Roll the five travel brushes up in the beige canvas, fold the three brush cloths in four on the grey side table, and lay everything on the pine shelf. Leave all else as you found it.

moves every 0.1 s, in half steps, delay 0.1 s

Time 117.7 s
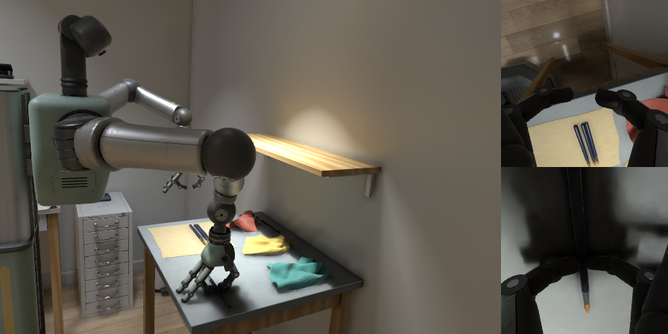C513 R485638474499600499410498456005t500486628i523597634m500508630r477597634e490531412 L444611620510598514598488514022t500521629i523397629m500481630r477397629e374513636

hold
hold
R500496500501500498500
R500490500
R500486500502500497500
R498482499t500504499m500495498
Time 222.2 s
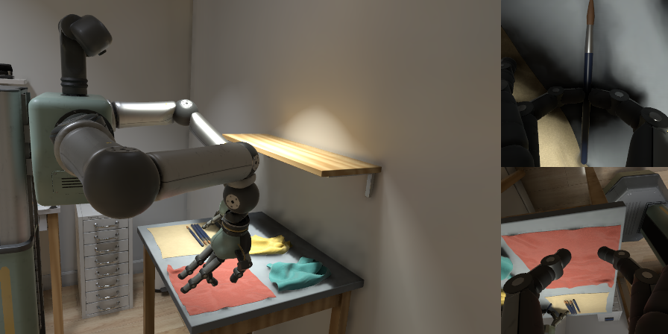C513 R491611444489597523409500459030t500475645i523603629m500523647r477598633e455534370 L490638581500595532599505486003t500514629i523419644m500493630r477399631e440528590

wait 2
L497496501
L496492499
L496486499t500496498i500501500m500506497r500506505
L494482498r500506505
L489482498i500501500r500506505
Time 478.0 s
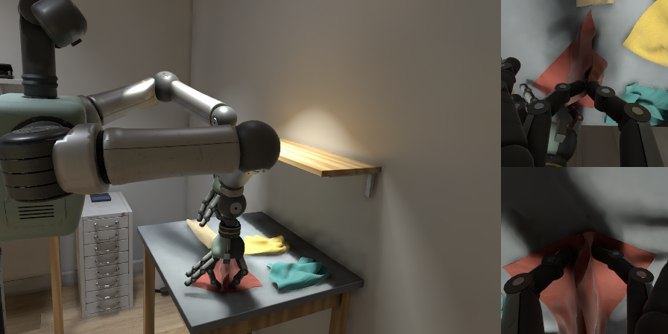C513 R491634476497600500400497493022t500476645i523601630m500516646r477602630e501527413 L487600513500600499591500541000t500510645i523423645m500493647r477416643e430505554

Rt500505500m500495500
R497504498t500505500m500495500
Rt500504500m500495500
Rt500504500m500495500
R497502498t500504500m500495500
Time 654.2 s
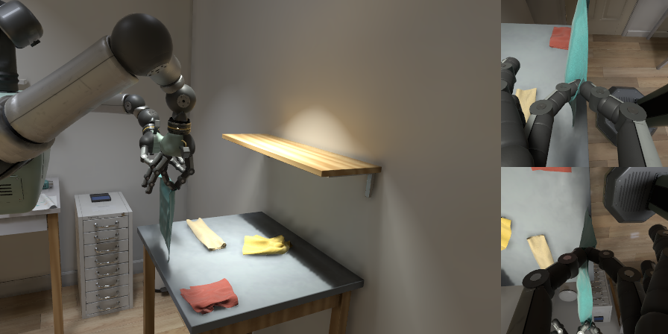C513 R452568488495599509411500454000t500494645i523577645m500507648r477578645e451486407 L428569537531557424407500462000t500503643i523422645m500493649r477413641e329527612

hold
hold
hold
hold
hold
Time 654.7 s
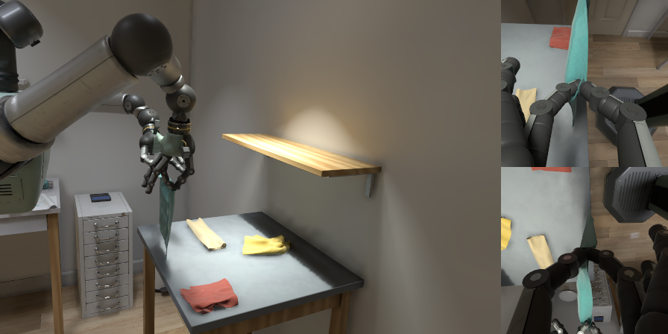C513 R452568488495599509411500454000t500494645i523577645m500507648r477578645e451486407 L428569537531557424407500462000t500503643i523422645m500493649r477413641e329527612

hold
hold
hold
L497498498492500497500
L497500498484500495500
L497502501477502492500
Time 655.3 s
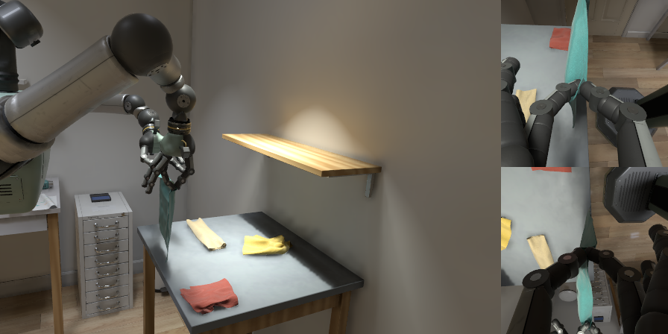C513 R452568488495599509411500454000t500494645i523577645m500507648r477578645e451486407 L428568537532555423407500462000t500503643i523422645m500493649r477413641e328527612

L497502501470502488500
L497504501468500486500
L497504501468500486500
L498502499467502488500
L498504499465502487500
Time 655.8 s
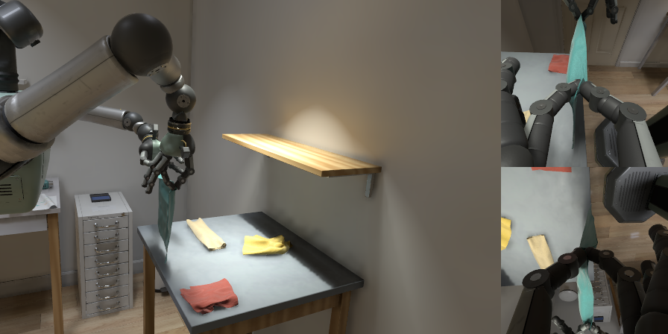C513 R452568488495599509411500454000t500494645i523577645m500507648r477578645e451486407 L427569538535530411407500463000t500503643i523422645m500493649r477413641e322534612

L498504499467500485500
L498504499468500486500
L498502499472502489500
L498502499475502491500e522518503
L498502496479500491500
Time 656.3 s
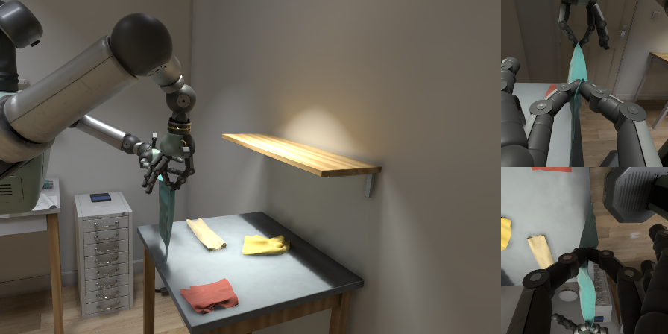C513 R452568488495599509411500454000t500494645i523577645m500507648r477578645e451486407 L427569538535499406406500465000t500503643i523422645m500493649r477413641e323541612

L499500497486500493500
hold
hold
hold
L498498496499500502500
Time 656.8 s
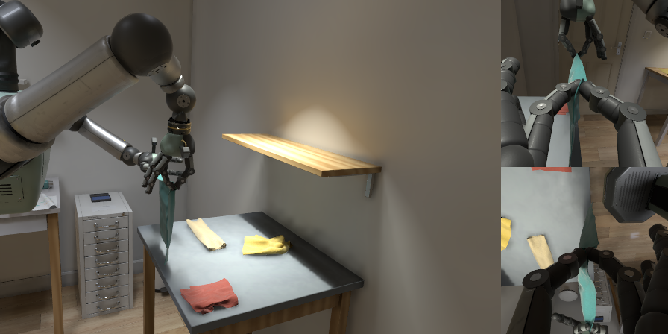C513 R452568488495599509411500454000t500494645i523577645m500507648r477578645e451486407 L427570538534486407406500466000t500503643i523422645m500493649r477413641e326544612

hold
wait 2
L499500497
R502506494 L499508497501500498500
R504514491 L499516497
R505522489 L501524498
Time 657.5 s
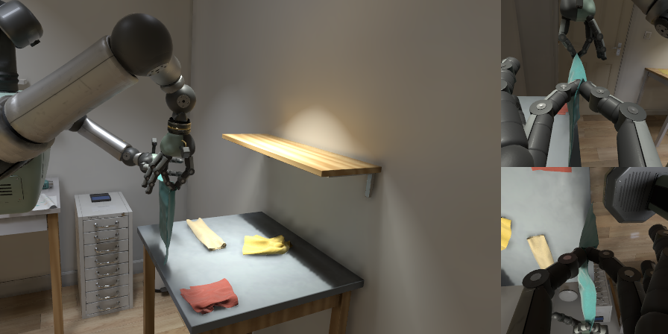C513 R452568488495599509411500454000t500494645i523577645m500507648r477578645e452486407 L427570538534486407406500466000t500503643i523422645m500493649r477413641e326544612

R508528491 L503530499
R509530497 L506532502
R512528503501500498500 L511530505
R514528507 L516528505
R517528506 L517526506
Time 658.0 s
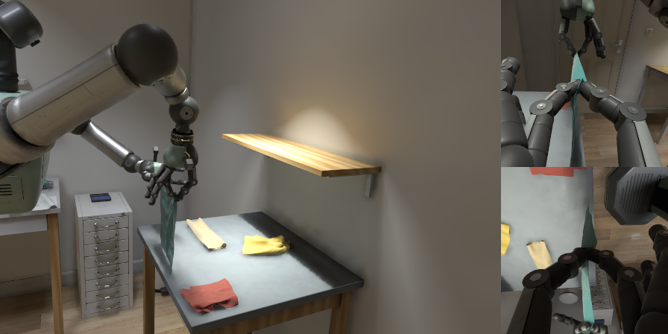C513 R455576487495599509411500454000t500494645i523577645m500507648r477578645e454490407 L429578539534486407406500466000t500503643i523422645m500493649r477413641e330547612

R519528508 L521526509
R521526509 L521526509
R519526508 L519524508
R519526508 L519524508
R519524508 L521524509501500498500
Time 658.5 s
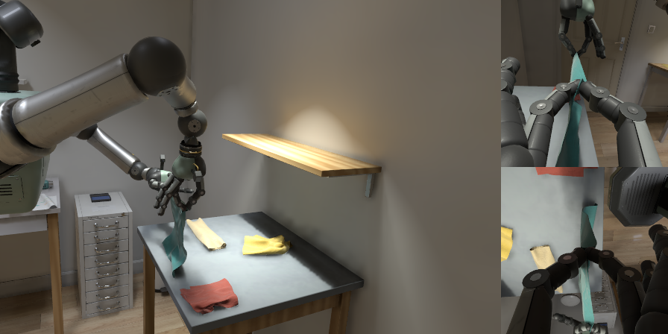C513 R461583490495599509411500454000t500494645i523577645m500507648r477578645e457494411 L434586542534486407406500466000t500503643i523422645m500493649r477413641e337552611

R521524509 L521524509e522528493
R521524509 L522522510e517530492
R522522510 L521524511e518530490
R522522510501500498500 L522522510503500499500e521526490
R522522510 L522522510e521526490
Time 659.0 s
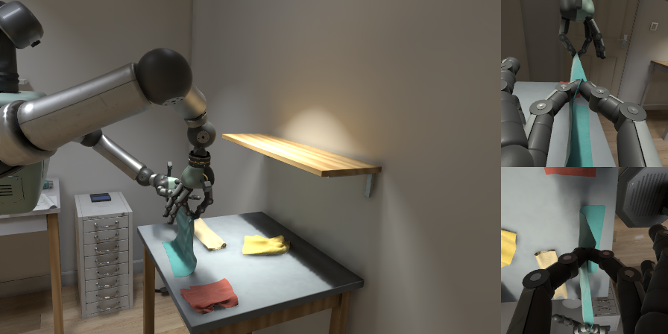C513 R467590493495599509411500454000t500494645i523577645m500507648r477578645e459498416 L441593545534486407406501466000t500503643i523422645m500493649r477413641e342558609

R522522510 L522520510503500499500e522526488
R522520510 L522520510504500498500e525524488
R522520510501500498500 L522518510e528522487
R522520510501500496500 L524518511504502498500e532518488
R524520511 L524518511505502496500
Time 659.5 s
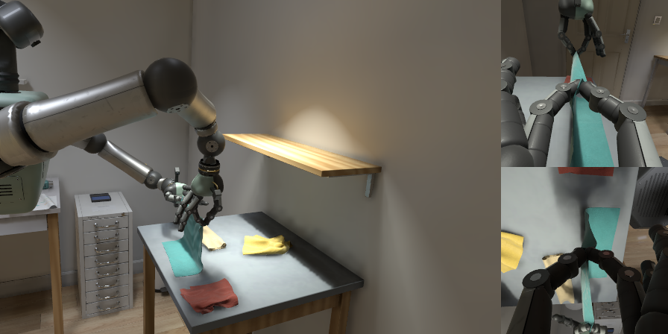C513 R473596497496599510411501454000t500494645i523577645m500507648r477578645e461502420 L447599549533488406406503466000t500503643i523422645m500493649r477413641e347564606

R524520511502500497500 L526518512507502497500
R522518510502500497500 L526518512507502497500
R523516508502500497500 L524516511508504495500
R522516510502500497500 L523512508509504494500
R519514508501500496500e500506522 L521510509508502495500
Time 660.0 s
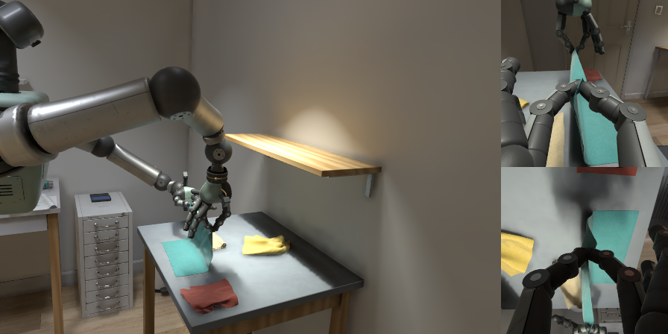C513 R480602501499599511411504454000t500494645i523577645m500507648r477578645e462505425 L454604553530492405405507469000t500503643i523422645m500493649r477413641e357566603

R516510505501500496500 L514508507507502497500
R509504504 L509506504
R504502501 L504502501503500499500
hold
hold
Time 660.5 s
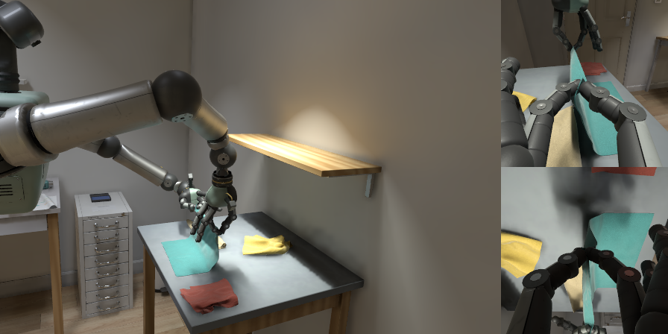C513 R484605503501599511411506454000t500494645i523577645m500507648r477578645e462507428 L458607555528495404405511471000t500503643i523422645m500493649r477413641e362566601

hold
hold
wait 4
R498500496501500498500 L499498497503504495500
R495500497 L498498499507510493500
R493500496501500498500 L498498499509514489500
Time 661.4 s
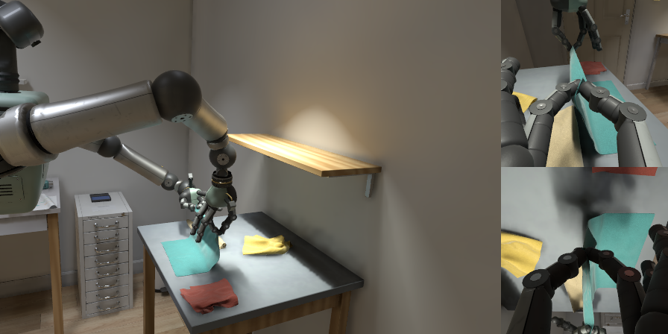C513 R484605503502599512411507454000t500494645i523577645m500507648r477578645e462507427 L458607555527497404405514473000t500503643i523422645m500493649r477413641e363565601

R493502496 L498500496512514486500
R492502495501498496500 L496500495514516485500
R489502495 L495500497514516485500
R491502496 L495500497514516485500
R491504496501500498500 L495502497514516485500
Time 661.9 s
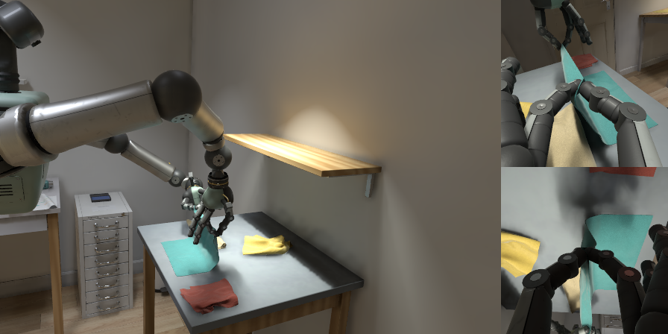C513 R482606502504599512412509454000t500494645i523577645m500507648r477578645e462506426 L458608554513505401405528489000t500503643i523422645m500493649r477413641e371561599

R490504493502500497500 L494502494514516485500
R488504492 L492502495513516487500
R487504494502498497500 L492500495512516486500
R489506495 L492502495513516484500
R489506495499500497500 L492504495514516485500
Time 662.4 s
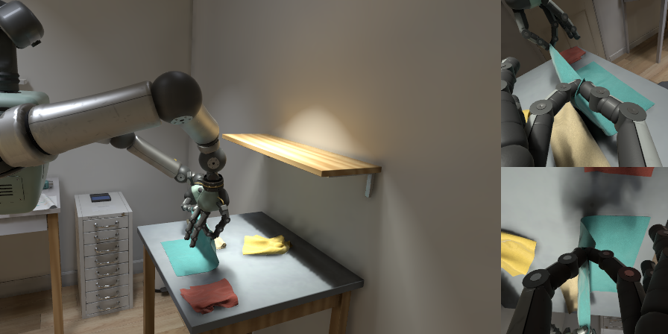C513 R480607501506599513412512453000t500494645i523577645m500507648r477578645e462507424 L456609554500516401409541507000t500503643i523422645m500493649r477413641e378555597

R487506494499500497500 L493502493514516485500
R486506493 L491502492513516487500
R487506491502498497500 L488504492512516486500
R487508491 L487504491513516484500
R486508493499500497500 L488504490514516485500
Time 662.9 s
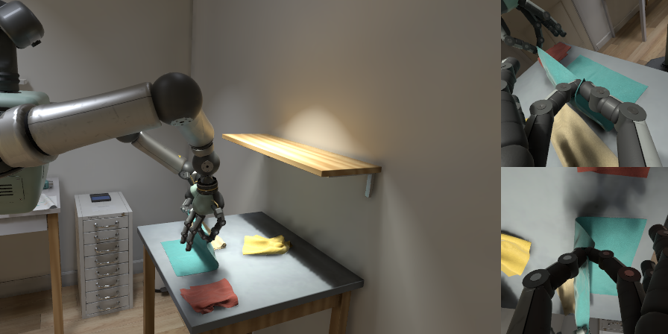C513 R477609500509599514413514453000t500494645i523577645m500507648r477578645e463508423 L453611553489529405418551525000t500503643i523422645m500493649r477413641e383548595

R484508492499500497500 L487506491513516487500
R482510491502498497500 L485508490513516487500
R482510491 L483508489514516485500
R483512489501500498500 L483506489514516485500
R482512491501500496500 L484508487513516484500
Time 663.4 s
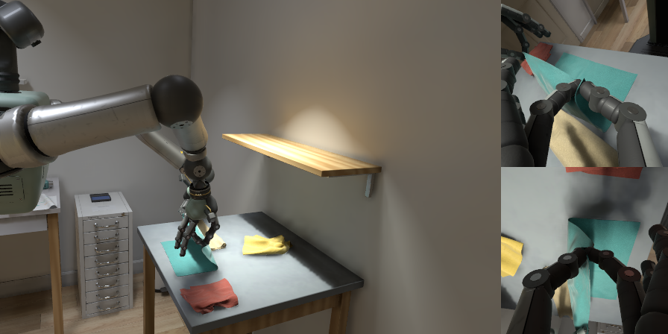C513 R473612498511598515414516452000t500494645i523577645m500507648r477578645e463509421 L450614551480542412430557543000t500503643i523422645m500493649r477413641e388539593

R482514491 L483512489514516485500
R479514491 L480514490513516487500
R480516490501500498500e501504503 L478514490514516485500
R479520489501498496500 L477516487514518485500
R478522490 L477520487514518485500
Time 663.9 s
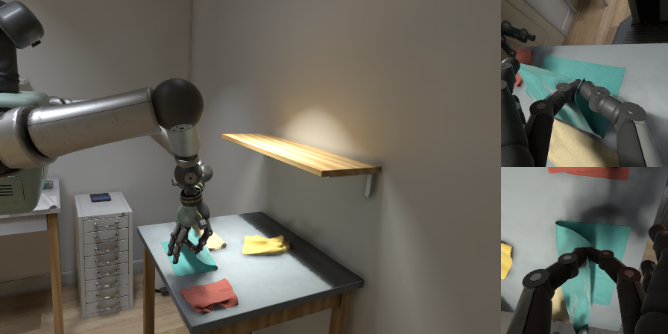C513 R469617496513598515414518453000t500494645i523577645m500507648r477578645e464510421 L445618548475554420443559557000t500503643i523422645m500493649r477413641e391527590

R476528489501498498500 L477526487514516485500
R474530488502500497500 L476528489514516485500
R475530486 L476526489513516487500
R479526489 L479524489512514489500
R484520492501498498500 L484520492508510491500
